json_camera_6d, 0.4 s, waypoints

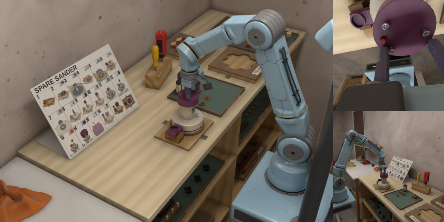R 85 -58 1666, 1 80 60, 55 -50 67, 58. Base. Camera 1948, -1 -80 -60
{"arm": {"position": [0.085, -0.058, 1.666], "rotation": [-0.835, -0.323, 0.445, 0.550, -0.501, 0.668], "gripper": 0.058}, "base": [0.000, 0.000, 0.000]}

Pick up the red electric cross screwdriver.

{"arm": {"position": [0.055, -0.099, 1.667], "rotation": [-0.558, -0.442, 0.703, 0.829, -0.333, 0.449], "gripper": 0.058}, "base": [0.000, 0.000, 0.000]}
